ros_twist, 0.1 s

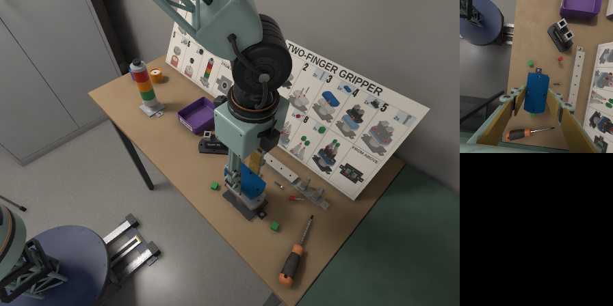R 686 -494 131, -1 2 -100, 100 -1 -1, 57. Base. Camera 429 -722 687, 40 44 -80, 73 -69 -1

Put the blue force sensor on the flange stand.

twist: {linear: {x: 0.000, y: -0.008, z: -0.017}, angular: {x: 0.00, y: 0.00, z: 0.00}}
gripper: {position: 0.048}
cmd_vel: {linear: {x: 0.000, y: 0.000}, angular: {z: 0.00}}
